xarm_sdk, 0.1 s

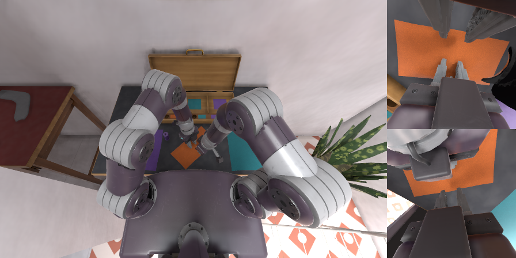R 300 -47 854, 15 15 -98, 70 -72 0, 26. L 351 8 816, -16 -15 -98, -69 72 1, 26. Base. Head 0 60. Camera 6 -1 1576, 50 0 -86, 0 -100 0
right.set_servo_cartesian([300.3, -47.3, 853.7, 180.0, -12.1, 44.3])
right.set_gripper_position(237)
left.set_servo_cartesian([350.6, 8.3, 816.1, 179.7, -12.4, -135.9])
left.set_gripper_position(234)
base.move(0.0, 0.0, 0.0)
head.move(-0.1, 59.9)

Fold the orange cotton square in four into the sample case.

right.set_servo_cartesian([301.2, -46.6, 853.3, 180.1, -12.1, 44.5])
left.set_servo_cartesian([356.2, 13.9, 816.4, 179.5, -12.3, -135.6])
head.move(-0.1, 59.8)
